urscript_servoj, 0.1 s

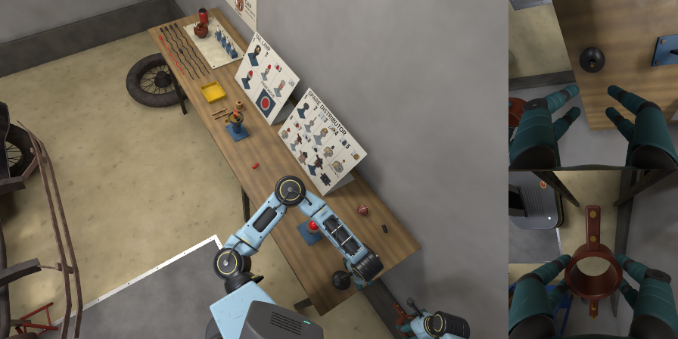R joints 111 40 -122 90 106 -72 44, 534 -212 109, 0 0 -100, 100 0 0, 58, tips 19 -37 131, 19 37 131, -19 40 131, -19 -39 131. L joints 109 24 -103 107 93 -77 -17, 461 26 169, 20 -2 -98, 16 99 1, 38, tips 18 27 131, 19 -27 131, -19 -27 131, -19 27 131. Torso joints 725. Base. Camera 62 67 1219, 24 42 -87, 87 -50 0
servoj([1.9307, 0.6904, -2.1252, 1.5720, 1.8501, -1.2583, 0.7632]) # right
rq_move(122) # right
set_thumb([0.019, -0.037, 0.131]) # right
set_index([0.019, 0.037, 0.131]) # right
set_middle([-0.019, 0.040, 0.131]) # right
set_ring([-0.019, -0.039, 0.131]) # right
servoj([1.8953, 0.4242, -1.7895, 1.8735, 1.6199, -1.3514, -0.2916]) # left
rq_move(168) # left
set_thumb([0.018, 0.027, 0.131]) # left
set_index([0.019, -0.027, 0.131]) # left
set_middle([-0.019, -0.027, 0.131]) # left
set_ring([-0.019, 0.027, 0.131]) # left
set_torso([0.725])
set_base([0.000, 0.000, 0.0000])

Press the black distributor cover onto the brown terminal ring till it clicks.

rq_move(157) # right
set_thumb([0.019, -0.022, 0.129]) # right
set_index([0.021, 0.012, 0.126]) # right
set_middle([-0.017, 0.012, 0.125]) # right
set_ring([-0.017, -0.013, 0.126]) # right
servoj([1.8424, 0.4763, -1.7726, 1.8991, 1.5993, -1.2875, -0.6847]) # left
rq_move(169) # left
set_thumb([0.018, 0.027, 0.130]) # left
